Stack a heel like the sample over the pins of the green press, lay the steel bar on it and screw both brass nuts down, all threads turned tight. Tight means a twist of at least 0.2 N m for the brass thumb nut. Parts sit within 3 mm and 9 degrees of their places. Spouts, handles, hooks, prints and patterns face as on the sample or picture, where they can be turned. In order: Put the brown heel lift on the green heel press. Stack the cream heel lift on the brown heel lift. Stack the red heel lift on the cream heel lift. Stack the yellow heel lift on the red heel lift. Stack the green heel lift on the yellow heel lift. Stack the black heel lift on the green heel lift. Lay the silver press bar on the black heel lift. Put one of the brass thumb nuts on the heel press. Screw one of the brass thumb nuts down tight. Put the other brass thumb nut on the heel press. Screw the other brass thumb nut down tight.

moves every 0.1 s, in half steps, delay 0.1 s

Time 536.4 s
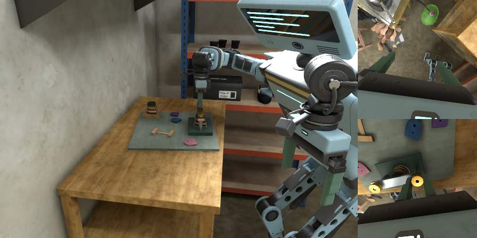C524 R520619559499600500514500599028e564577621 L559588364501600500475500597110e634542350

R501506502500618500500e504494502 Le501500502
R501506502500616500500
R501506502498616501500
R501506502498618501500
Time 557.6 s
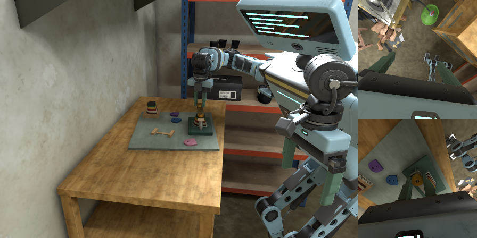C524 R520620559500600500587500451027e564577621 L559587364501600500475500597110e634542351

R501506502500616500500
R501506502500616500500e501496502
R501506502500616500500
R501506502500616500500
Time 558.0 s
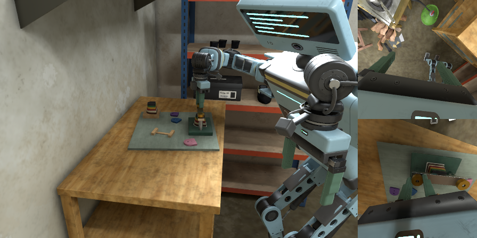C524 R520620559499600500521500402027e564577621 L559587364501600500475500597110e634542351

R503506500499616498500
R503506500499616498500
R503506500500616500500
R503506500500616500500e503496500 Le501500502
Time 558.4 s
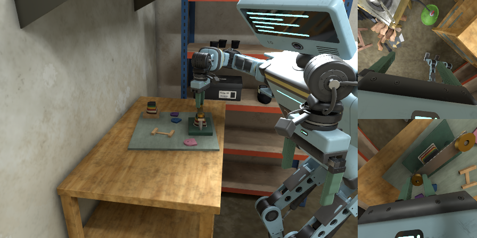C524 R520620559499600500440499420027e564577622 L559588364501600500475500597110e634542351

R502504499500616500500
R502504499500616500500
R500502500498614501500
R500500500498582501500
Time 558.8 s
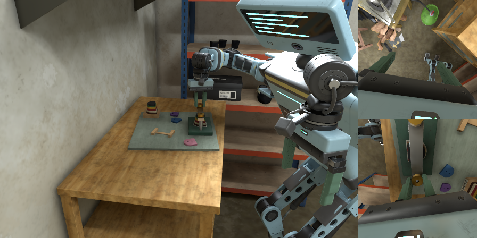C524 R520620559499600500400499493027e564577621 L559587364501600500475500597110e634542351

R500500500500538500510
hold
hold
hold
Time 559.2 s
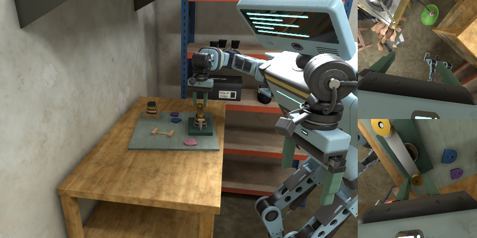C524 R520620559500600500405499530037e564577621 L559587364501600500475500597110e634542351

R500500500500454500500
R500500500500408500500
R500500500500390500500
R500500500500390500500e501496502
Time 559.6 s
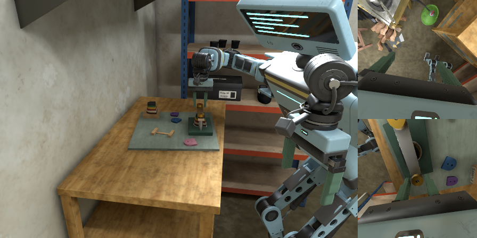C524 R520620559499600500400499498037e564577621 L559587364501600500475500597110e634542351

R500500500500388500500 Le498508497
R500500500500388500500e500498503
R500500500500388500500
R500498500500390500500
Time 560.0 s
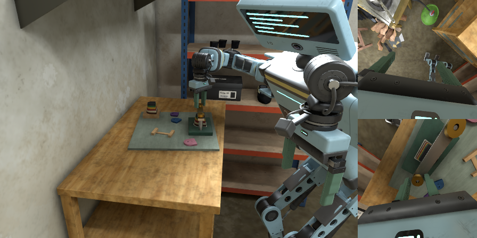C524 R520620559500600500434500425037e564577622 L559588364501600500475500597110e634543350

R501500502500390500500
R500500500500388500500
R500500500500388500500
R500500500500388500500e500494500 Le500500500
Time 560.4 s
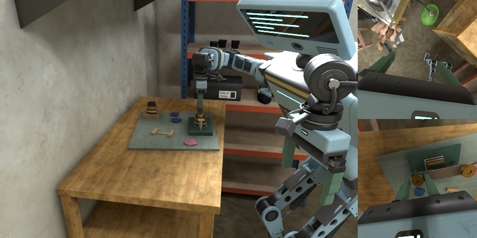C524 R520620559500600500510500400037e564577622 L559587364501600500475500597110e634542350

R500500500500390500500
R500500500500390500500
R500502500500388500500
R500500500500396500500
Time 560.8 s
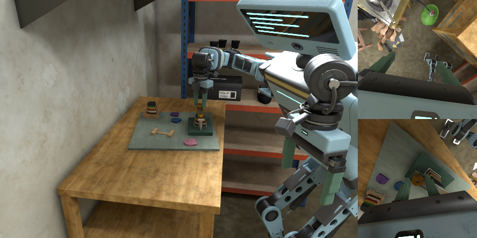C524 R520620559499600500573500431037e564577622 L559587364501600500475500597110e634542350

R500500500500434500500
R500500500500476500483
hold
R500500500
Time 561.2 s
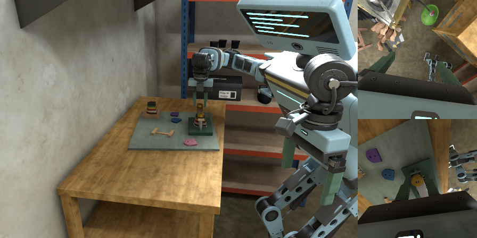C524 R520620559500600500599500485036e564577622 L559587364501600500475500597110e634542350

hold
hold
hold
R500502500500544500500
R500504500500586500500
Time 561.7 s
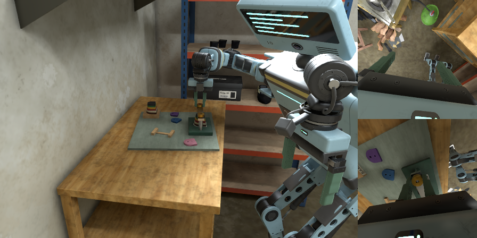C524 R520620559499600500599501485026e564577622 L559587364501600500475500597110e634542350

R500506500500604500500
R500506500500606500500e503496500 Le500500500
R500508500500608500500
R500508500500608500500
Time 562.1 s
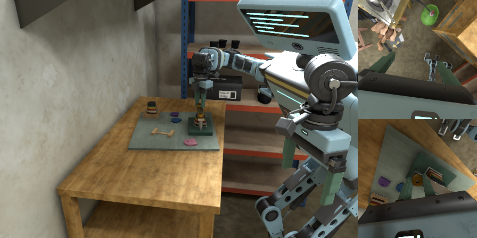C524 R520620559499600500566500425026e564577622 L559587364501600500475500597110e634542350

R500510500500606500500
R500512500500606500500
R500514500500600500500
R500516500500592500500
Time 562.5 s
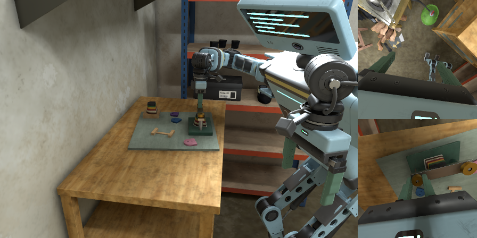C524 R520620559499600500484500401026e564577621 L559587364501600500475500597110e634542350

R500516500500576500500
R500516500500558500500
R500516500499534498500
hold
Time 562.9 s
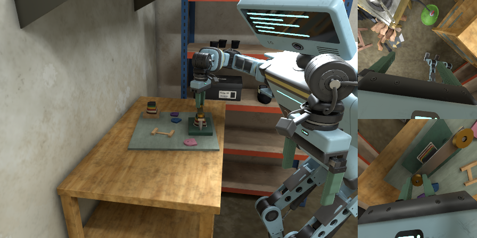C524 R520620559499600500440499420026e564578621 L559587364501600500475500597110e634542350

hold
R501508502
R501502502e502494503
R501500502e501494502
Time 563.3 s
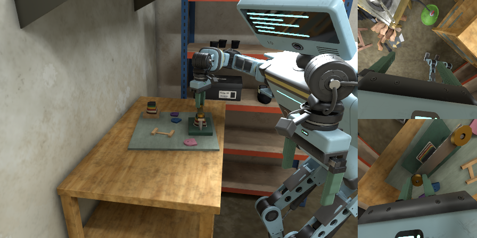C524 R520620559499600500438499421026e564578622 L559588364501600500475500597110e634542350

R500500500500502500518e498496501
hold
hold
hold
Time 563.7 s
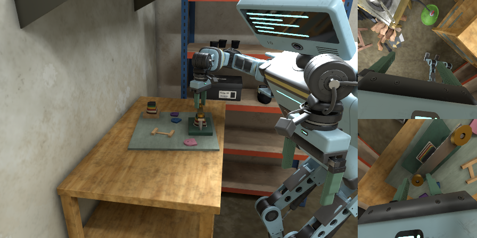C524 R520620559499600500438499422044e564577622 L559587364501600500475500597110e634542350

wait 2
R500486500
R498468501
R500440500
R500418500
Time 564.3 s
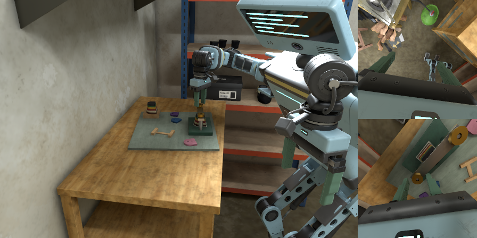C524 R520617559499600500437499422044e564576621 L559587364501600500475500597110e634542350

R500406500
R500410500
R500432500
R500458500e491482492
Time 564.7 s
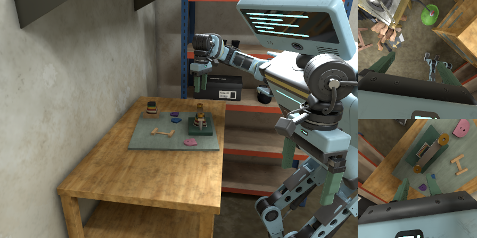C524 R521598559499600499437499422044e560572619 L559587364501600500475501597110e634542350

R500480500
hold
hold
hold
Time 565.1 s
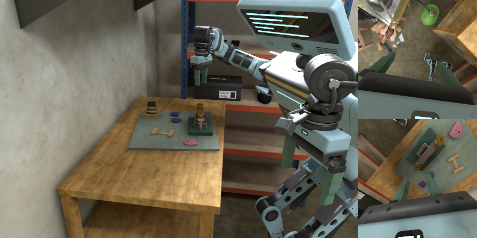C524 R521593559499600500437499422044e559570618 L559587364501600500475500597110e634543350

hold
hold
hold
hold
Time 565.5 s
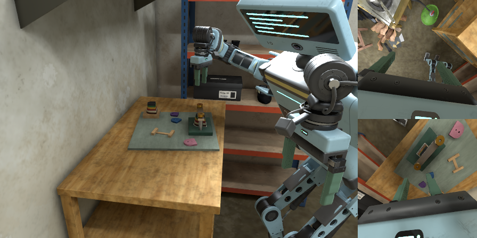C524 R521593559499600500437499422044e559570618 L559587364501600500475500597110e634543350

hold
hold
hold
hold
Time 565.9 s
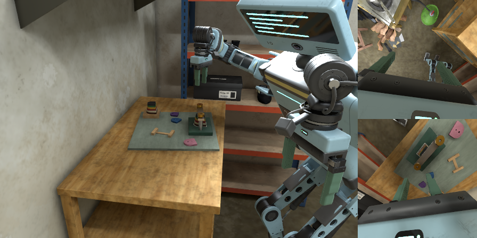C524 R521593559499600500437499422044e559570618 L559587364501600500475500597110e634543350

done
